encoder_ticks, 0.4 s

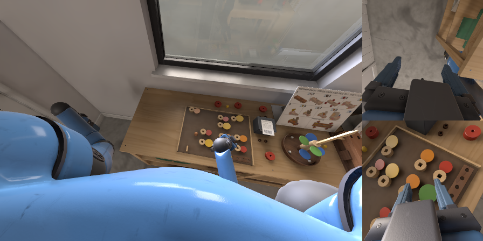R joints -15 -21 120 -38 -81 64, 394 -273 905, 44 -52 -74, -76 -65 0, 53. L joints 59 27 77 0 -104 -60, 341 659 918, 0 0 -100, 0 -100 0, 94. Torso joints 742. Base. Camera 94 10 1650, 47 7 -88, 15 -99 0
1879,1809,3418,1614,1131,2780,53,2725,2354,2926,2048,864,1371,94,742,0,0,2048

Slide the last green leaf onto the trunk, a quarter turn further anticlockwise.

1748,1826,3330,1585,1112,2917,53,2725,2354,2927,2048,864,1371,94,742,0,0,2048
